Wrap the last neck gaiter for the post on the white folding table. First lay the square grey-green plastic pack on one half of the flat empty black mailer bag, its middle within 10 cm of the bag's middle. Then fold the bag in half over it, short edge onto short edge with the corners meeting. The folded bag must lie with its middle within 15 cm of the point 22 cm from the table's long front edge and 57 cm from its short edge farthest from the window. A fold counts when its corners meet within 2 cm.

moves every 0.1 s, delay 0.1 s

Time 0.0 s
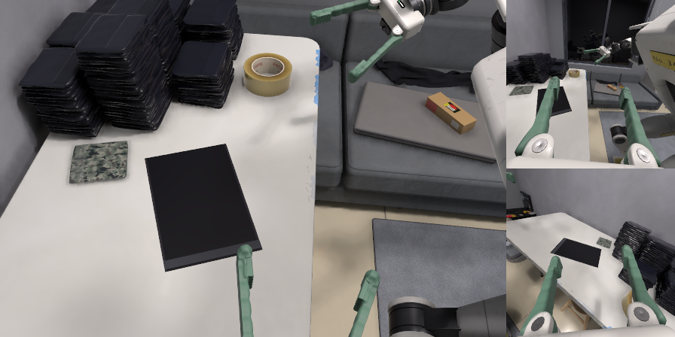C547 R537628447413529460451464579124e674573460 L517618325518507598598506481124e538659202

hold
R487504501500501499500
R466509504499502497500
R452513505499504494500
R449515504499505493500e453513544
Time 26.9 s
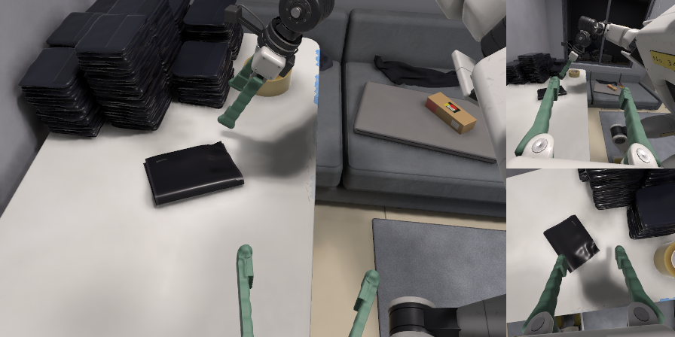C547 R491656440450587507514500599100e570578492 L517618325518507598598506481124e538659202

hold
hold
hold
hold
hold
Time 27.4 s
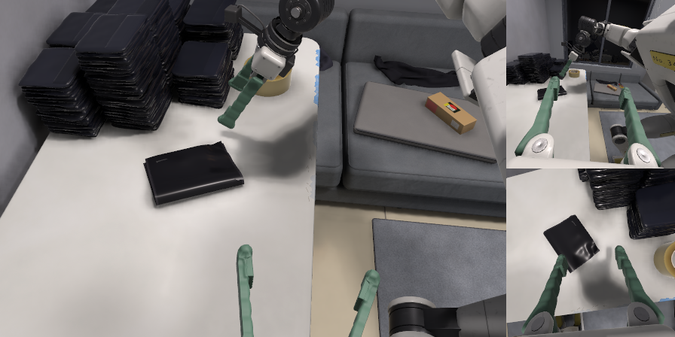C547 R491656440450587507514500599100e570578492 L517618325518507598598506481124e538659202

done
